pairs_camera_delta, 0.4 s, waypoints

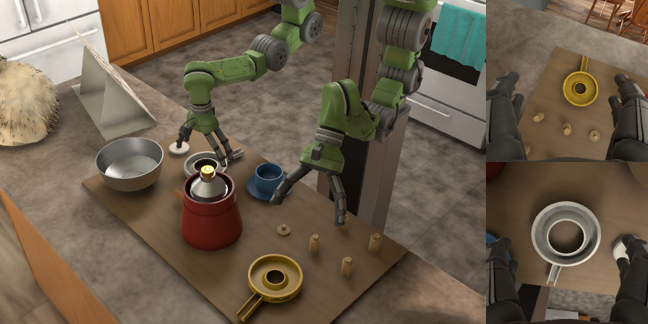R -116 -32 1587, 1 78 63, -83 -34 44, 126, tips 19 -83 142, 18 82 142, -18 83 141, -18 -83 142. L 143 104 1164, -28 96 4, -89 -27 36, 126, tips 18 74 147, 18 -75 146, -18 -75 146, -18 74 146. Base. Camera 1057, -1 -78 -63

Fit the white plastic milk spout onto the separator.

R: position x=-1 y=+31 z=+24 rotation rx=-0.1 ry=+0.0 rz=-0.3 thumb thumb_x=+0 thumb_y=+0 thumb_z=+0 index index_x=+0 index_y=+0 index_z=+0 middle middle_x=+0 middle_y=+1 middle_z=+0 | L: position x=+0 y=+0 z=+0 thumb thumb_x=+0 thumb_y=-1 thumb_z=+0 index index_x=+0 index_y=+0 index_z=+0 middle middle_x=+0 middle_y=+0 middle_z=+0 ring ring_x=+0 ring_y=+0 ring_z=+0 | base forward=+0 left=+0 turn_left=+0.0
